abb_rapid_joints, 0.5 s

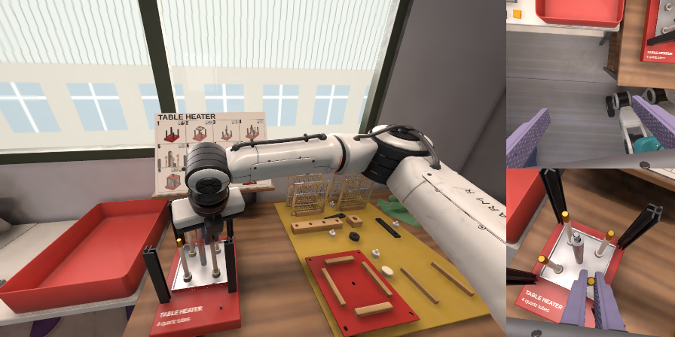R joints 107 23 -95 105 82 -83 80, 500 -46 194, 41 2 -91, 6 -100 1, 11. L joints 155 52 -123 91 128 -111 35, 380 330 394, 0 0 -100, 0 -100 0, 128. Torso joints 306. Base. Head -21 24. Camera 157 -32 530, 86 -32 -40, -35 -94 0
T_ROB_R: MoveAbsJ [107.4,23.1,-94.9,105.5,82.1,-83.4,80.0], vmax, fine, tool0;
T_ROB_R: g_MoveTo 10.9;
T_ROB_L: MoveAbsJ [155.4,51.7,-122.8,90.9,127.7,-111.4,34.9], vmax, fine, tool0;
T_ROB_L: g_MoveTo 128.0;
Set_torso [305.7];
Set_base [0.0,0.0,0.0];
Set_head [-20.6,23.7];

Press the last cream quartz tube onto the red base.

T_ROB_R: MoveAbsJ [104.7,23.6,-96.3,106.2,79.3,-81.3,81.0], vmax, fine, tool0;
T_ROB_R: g_MoveTo 0.3;
T_ROB_L: MoveAbsJ [155.1,51.6,-122.9,90.6,127.6,-111.3,34.7], vmax, fine, tool0;
Set_base [-0.2,0.0,0.0];
